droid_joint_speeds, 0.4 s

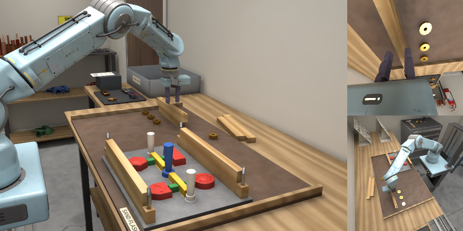R joints -14 57 23 64 -41 74 -74, 654 281 94, 0 1 -100, -100 0 0, 28. Torso joints 517. Base. Camera 162 -840 445, 39 86 -32, 91 -41 1

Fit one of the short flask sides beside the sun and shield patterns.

[0.03, -0.01, -0.01, 0.04, 0.00, -0.02, -0.01, 0.62, 0.000, 0.000, 0.000, 0.000]
